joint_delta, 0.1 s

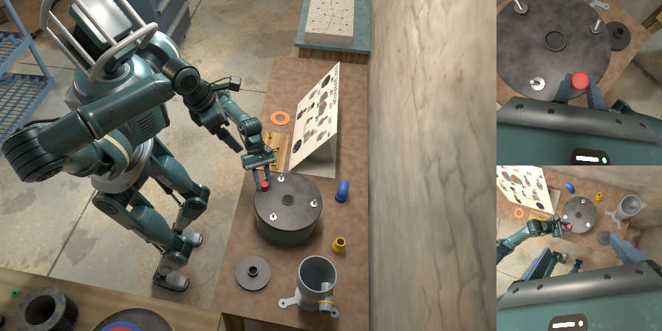R joints -15 141 50 109 -45 68 21, 404 -146 556, 39 22 -90, 51 -86 0, 110. L joints 33 19 -47 103 -138 72 -7, 473 -10 154, 33 -53 -78, -86 -52 -1, 28. Torso joints 417. Base. Camera 582 -741 1198, -14 60 -78, 98 20 -1

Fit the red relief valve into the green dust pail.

R496502500492501503495500 L496487497474490511492472 T498
